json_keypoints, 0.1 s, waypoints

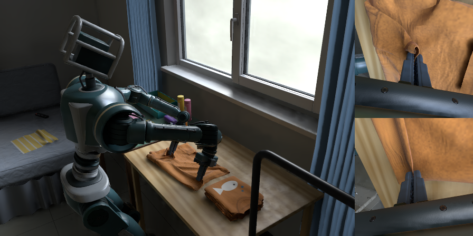R 417 -167 774, -45 -5 -89, 88 10 -46, 2. L 424 113 774, -46 -5 -89, 88 -15 -45, 3. Base. Camera -271 -1196 1674, 45 79 -42, 86 -52 -5
{"right": {"points": [470.9, -160.9, 880.8, 406.7, -168.3, 779.1, 426.5, -166.0, 768.9]}, "left": {"points": [479.2, 118.7, 880.3, 434.2, 110.8, 768.7, 413.5, 114.3, 779.3]}, "base": [0.0, 0.0, 0.000]}

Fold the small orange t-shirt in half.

{"right": {"points": [472.0, -160.1, 881.4, 399.0, -168.5, 784.2, 436.4, -164.1, 764.9]}, "left": {"points": [480.2, 118.5, 880.3, 443.6, 109.2, 764.4, 406.2, 115.6, 783.5]}, "base": [-0.1, -0.2, 0.000]}
